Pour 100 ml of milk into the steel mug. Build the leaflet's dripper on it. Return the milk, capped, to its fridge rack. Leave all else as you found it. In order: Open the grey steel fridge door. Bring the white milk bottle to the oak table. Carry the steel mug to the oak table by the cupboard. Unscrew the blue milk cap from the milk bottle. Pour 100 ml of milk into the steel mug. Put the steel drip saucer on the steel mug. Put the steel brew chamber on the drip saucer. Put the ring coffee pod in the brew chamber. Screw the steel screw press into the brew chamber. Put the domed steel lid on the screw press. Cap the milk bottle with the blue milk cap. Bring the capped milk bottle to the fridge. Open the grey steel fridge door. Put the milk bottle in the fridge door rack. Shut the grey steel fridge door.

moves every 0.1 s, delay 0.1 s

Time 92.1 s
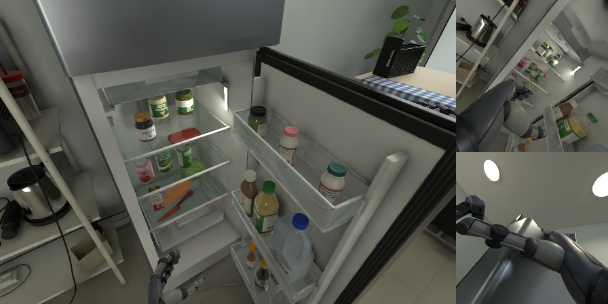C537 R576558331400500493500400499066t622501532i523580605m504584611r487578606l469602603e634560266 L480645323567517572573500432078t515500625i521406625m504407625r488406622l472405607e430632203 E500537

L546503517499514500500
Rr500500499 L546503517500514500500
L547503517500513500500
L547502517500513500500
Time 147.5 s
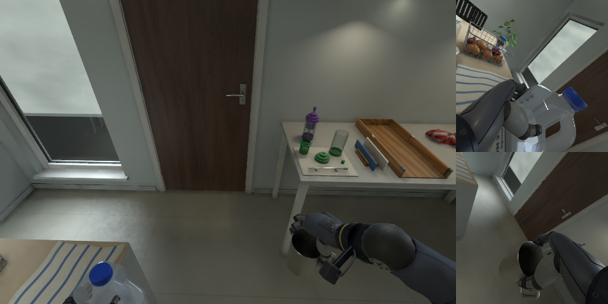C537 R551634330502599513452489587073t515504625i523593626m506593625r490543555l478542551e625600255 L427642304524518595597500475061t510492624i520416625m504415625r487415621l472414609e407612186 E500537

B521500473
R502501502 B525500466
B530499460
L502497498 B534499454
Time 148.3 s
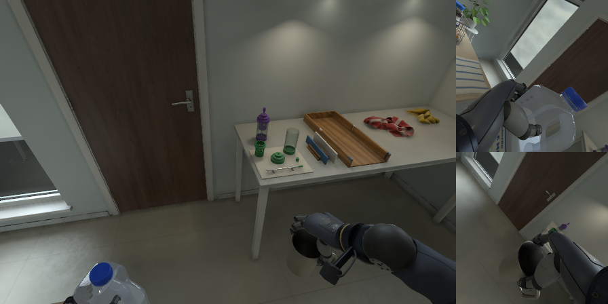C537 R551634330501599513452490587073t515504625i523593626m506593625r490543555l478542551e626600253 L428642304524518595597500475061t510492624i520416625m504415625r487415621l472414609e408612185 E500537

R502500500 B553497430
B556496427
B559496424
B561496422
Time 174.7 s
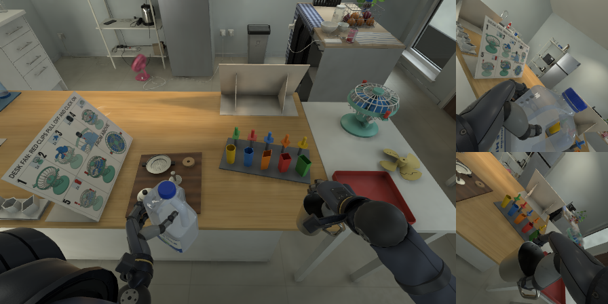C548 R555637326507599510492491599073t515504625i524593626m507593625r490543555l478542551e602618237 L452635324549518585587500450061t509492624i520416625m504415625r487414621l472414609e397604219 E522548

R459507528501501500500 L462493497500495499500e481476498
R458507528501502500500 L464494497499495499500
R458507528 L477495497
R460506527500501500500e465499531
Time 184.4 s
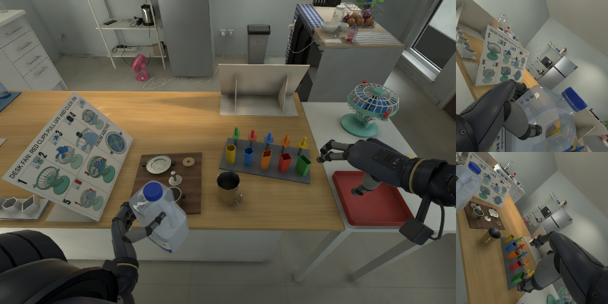C548 R562602326492592538437465569076t515503625i523593626m506595625r490540566l478539560e625594231 L455632321553515583584505445061t510492624i519416625m504416625r487415621l472415609e396603219 E522548

R500503499t500505500i500496500m500494500 L551491492505511502500l501501500
R500502499t500504500i500495500m500495500 L550491492505511501500
R500503498t500503500i500498500m500499500 L551492492505511501500
R500503498t501511499i500494500m500495499r500500498l501500498 L552493492506512501500
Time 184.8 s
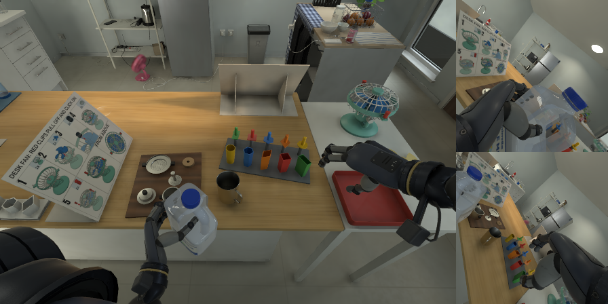C548 R562603326492592538437466570061t515510625i523586625m506586625r490540566l478539560e625595231 L477629318565511575574512434061t510492624i519416625m504416625r487415621l472415609e404612221 E522548

R500503499t500502500i500499500m500498500r500500501l501500500 L552493493506512502500e517522515
R500503500t500497500i500499500r500500501 L551494497505512502500
R500503499l500500501 L551495502505512502500
R500502499 L550497506505512501500
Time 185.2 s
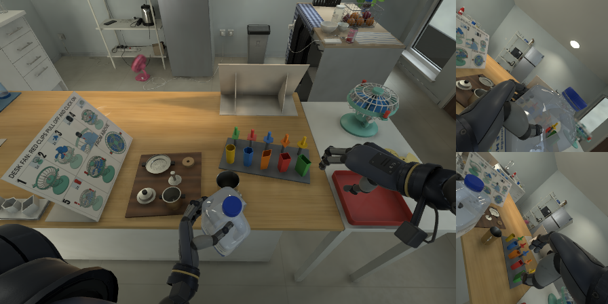C548 R562604326492592538437465569056t515512625i523583625m506584625r490540566l479539560e625595230 L499627316577508564561520424061t510492624i519416625m504416625r487415621l472415609e413621227 E522548

R500503499 L548500510506511501500t510450487l500504501
R500503499 L546502514506511500500
R500503499 L544504519506511500500
R500503499 L541505523505511499500
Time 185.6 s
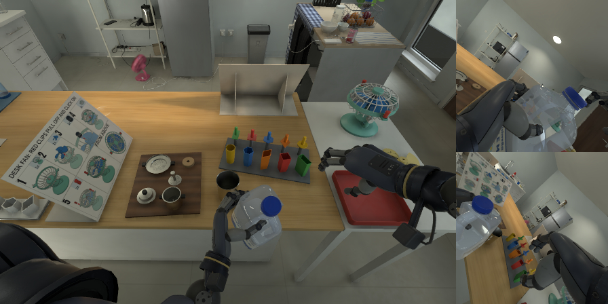C548 R562606326492592538437465569058t515510624i523583625m506584625r490540566l479539560e624595230 L520628321586504551548529417061t511493624i519417625m504416625r487416621l472417609e423630240 E522548

R499503499 L539507526505511499500
R499503499 L538507527505510499500t508450487l501501500
R499503499 L537508528505510499500
R500503499 L538507528505510500500
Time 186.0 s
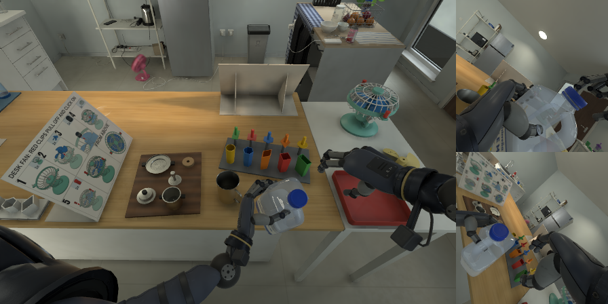C548 R562607326492592538437466569058t515510624i523583625m506584625r490540566l479539560e624596229 L538632331593500538535535413061t510493624i519417625m504416625r487416621l473417609e433635260 E522548

R500502499 L537507529505509500500
R499502498 L537507529505509499500
R499503498 L534506528505509499500
L521502518503506499500
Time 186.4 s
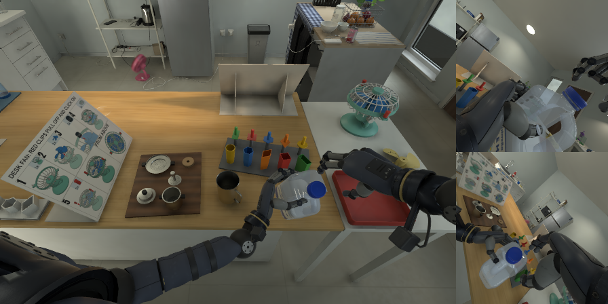C548 R562609326492592538437465569058t515510624i523583625m506584625r490540566l479539560e624596228 L554637343597498524522542412061t511493624i519417625m504416625r487416621l473416609e444632281 E522548

hold
L499496499
hold
hold
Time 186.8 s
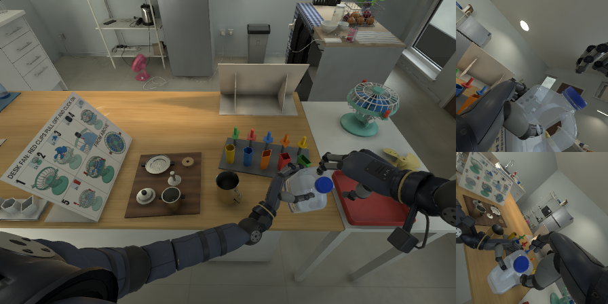C548 R562609326492592538437465569058t515510624i523583625m506584625r490540566l479539560e624596228 L558637346598498520519543412061t511493624i519417625m504416625r487416621l473416609e446632284 E522548

Lt507450487i501525496l499502500
Re496506499
Re487519500
Re479529501
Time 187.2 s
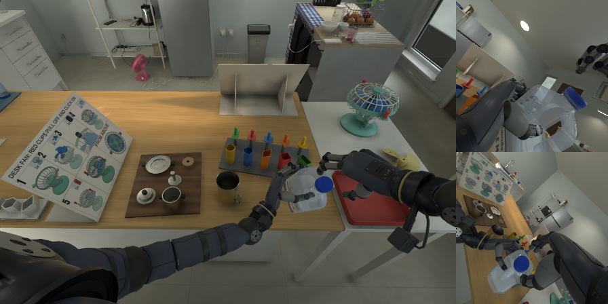C548 R562609326492592538437465569058t515510624i523583625m506584625r490540566l479539560e621600228 L557638346598498520519542412061t510493624i519417625m504416625r487416621l472417609e446632284 E522548

Re474533503 L499497498501500500500l501503500
Re470533504 L499497499
R499499499e467531506
Re465529507
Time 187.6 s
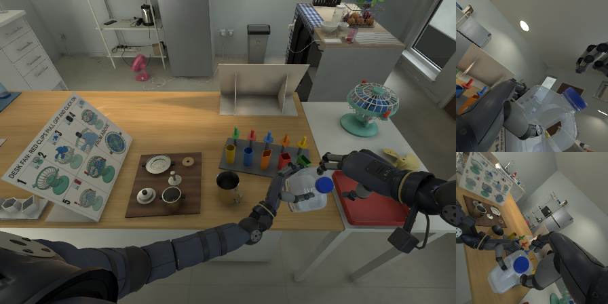C548 R562609326491592538437465569058t515510624i523583625m506584625r490540566l479539560e609614230 L558638346598498520519543412061t510493624i519417625m504416625r487416621l472417609e446632284 E522548

Re463528509
Re460526511
Re459522512
Re471514509
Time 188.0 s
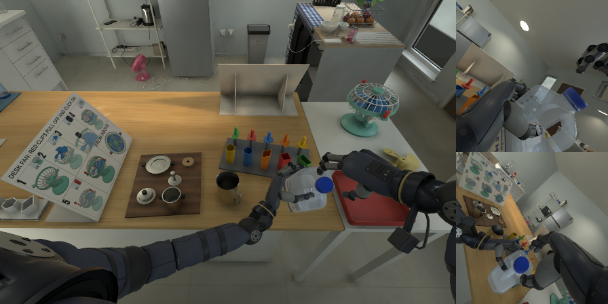C548 R562609326491592538437465569058t515510624i523583625m506584625r490540566l479539560e592625234 L558638346598498520519543412061t510493624i519417625m504416625r487416621l473417609e446632284 E522548

R499499499500500500500 Lt507450487l500504501
hold
hold
Lt507450487l500502500
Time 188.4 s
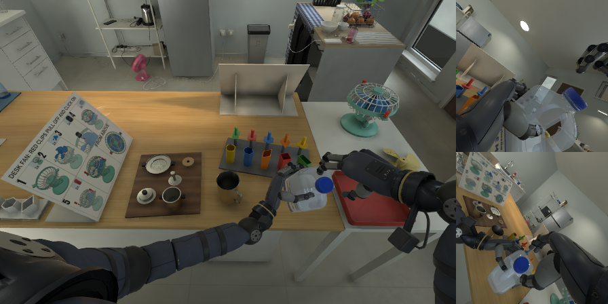C548 R562609326491592538437465569058t515510624i523583625m506584625r490540566l479539560e589626235 L558638346598498520519543412061t510493624i519417625m504416625r487416621l472417609e446632284 E522548

R499499498500502501500
R498500499499517507500
R498500499497535514500
R499499498496545518500e468514489
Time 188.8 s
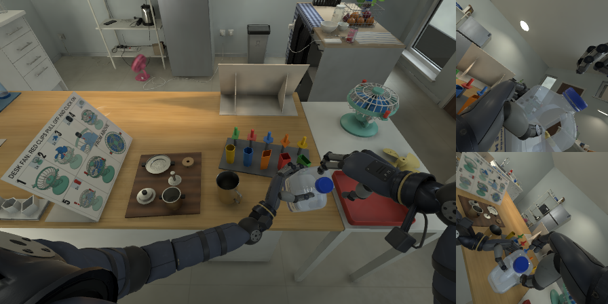C548 R562609326491592538452462579058t515510624i523583625m506584625r490540566l479539560e582630232 L558638346598498520519543412061t509493624i519417625m504416625r487416621l472417609e446632284 E522548

R499498497496547519500e486506493
R499499498496547519500e498500502
R499499499496547520500e502496514 L500497499
R499499500496546519500e503492527
